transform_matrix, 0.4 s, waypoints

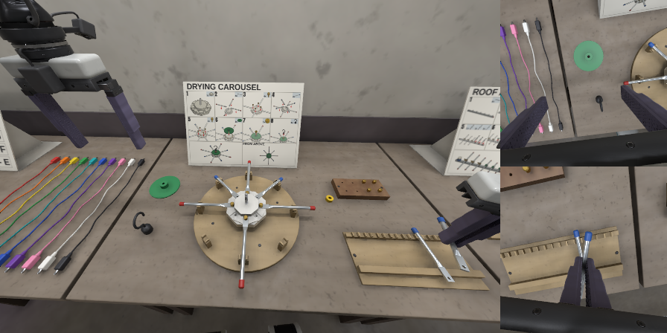R 276 -456 864, 0 0 -100, -44 -90 0, 7. L 492 289 1008, 0 0 -100, -11 -99 0, 128. Base. Camera 153 -6 1227, 73 -6 -68, -8 -100 0
right matrix: 0.896 -0.445 -0.001 0.276 -0.445 -0.896 -0.005 -0.456 0.001 0.004 -1.000 0.864; gripper: 0.007
left matrix: 0.994 -0.113 -0.003 0.492 -0.113 -0.994 0.000 0.289 -0.003 0.000 -1.000 1.008; gripper: 0.128
base: 0.000 0.000 0.000

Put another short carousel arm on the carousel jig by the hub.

right matrix: 0.578 -0.816 -0.002 0.291 -0.816 -0.578 -0.003 -0.354 0.002 0.004 -1.000 0.867; gripper: 0.000
left matrix: 0.994 -0.113 -0.002 0.492 -0.113 -0.994 0.000 0.289 -0.002 0.000 -1.000 1.008
